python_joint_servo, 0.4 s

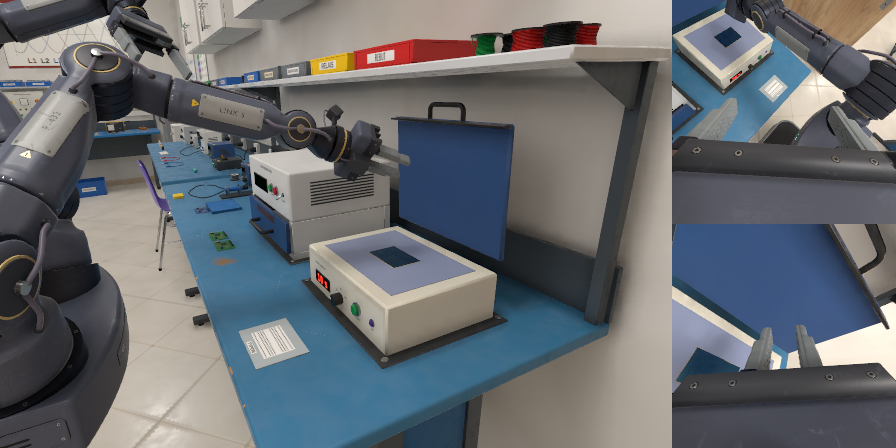R joints -60 70 -73 81 39 5 134, 717 -63 1103, 91 -16 -37, 19 -63 75, 28. L joints -23 -18 -16 89 17 88 138, 325 202 1314, 28 -68 -68, -79 -57 24, 110. Torso joints 525. Camera 255 -719 1254, 41 85 -32, 89 -45 -3
right.servo_j([-1.055, 1.230, -1.272, 1.405, 0.687, 0.088, 2.338])
right.gripper.move(0.028)
left.servo_j([-0.403, -0.308, -0.278, 1.555, 0.293, 1.531, 2.404])
left.gripper.move(0.110)
torso.move(0.525)

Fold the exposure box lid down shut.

right.servo_j([-1.052, 1.174, -1.262, 1.393, 0.540, -0.050, 2.158])
